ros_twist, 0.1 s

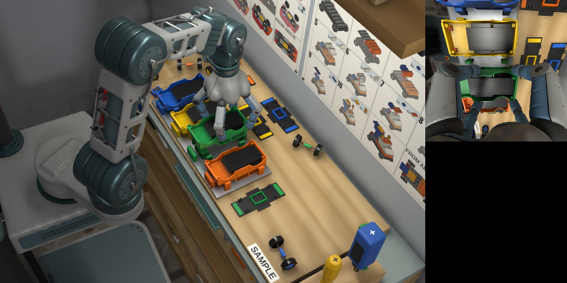R 461 -14 118, 1 -7 -100, 76 -64 5, 91, tips 0 -55 157, 55 0 157, 0 55 157, -55 0 157. Base. Camera 51 -813 1135, 26 57 -78, 91 -42 0

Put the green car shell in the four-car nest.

twist: {linear: {x: -0.007, y: -0.002, z: -0.018}, angular: {x: 0.05, y: 0.02, z: 0.00}}
gripper: {position: 0.076}
thumb: {thumb_x: 0.000, thumb_y: 0.000, thumb_z: 0.000}
index: {index_x: 0.000, index_y: 0.000, index_z: 0.000}
middle: {middle_x: 0.000, middle_y: 0.000, middle_z: 0.000}
ring: {ring_x: 0.000, ring_y: 0.000, ring_z: 0.000}
cmd_vel: {linear: {x: 0.000, y: 0.000}, angular: {z: 0.00}}
